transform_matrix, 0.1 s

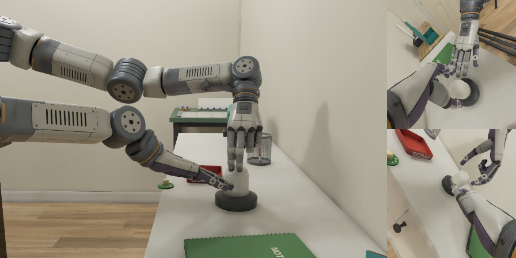R 606 230 26, 18 3 -98, 59 80 14, 28, tips 55 104 75, 26 141 101, 5 154 102, -18 145 97, -40 121 88. L 673 359 106, 0 0 -100, -28 96 0, 74, tips 15 -2 125, 24 -91 126, 6 -91 125, -10 -40 66, -21 -39 60. Base. Camera 938 -407 318, -43 88 -17, 90 44 0
right matrix: -0.788 0.587 0.184 0.606 0.602 0.798 0.033 0.230 -0.127 0.137 -0.982 0.026; gripper: 0.028; thumb: 0.055 0.104 0.075; index: 0.026 0.141 0.101; middle: 0.005 0.154 0.102; ring: -0.018 0.145 0.097; little: -0.040 0.121 0.088
left matrix: -0.960 -0.279 -0.002 0.673 -0.279 0.960 0.002 0.359 0.001 0.002 -1.000 0.106; gripper: 0.074; thumb: 0.015 -0.002 0.125; index: 0.024 -0.091 0.126; middle: 0.006 -0.091 0.125; ring: -0.010 -0.040 0.066; little: -0.021 -0.039 0.060
base: 0.000 0.000 0.000

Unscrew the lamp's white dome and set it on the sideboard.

right matrix: -0.788 0.587 0.188 0.609 0.602 0.798 0.034 0.241 -0.130 0.140 -0.982 0.010; gripper: 0.029; index: 0.027 0.143 0.097; ring: -0.018 0.145 0.098; little: -0.040 0.123 0.085
left matrix: -0.960 -0.279 -0.002 0.673 -0.279 0.960 0.003 0.359 0.001 0.003 -1.000 0.089; gripper: 0.071; thumb: 0.015 -0.004 0.125; index: 0.024 -0.088 0.126; middle: 0.006 -0.088 0.125; ring: -0.010 -0.040 0.067
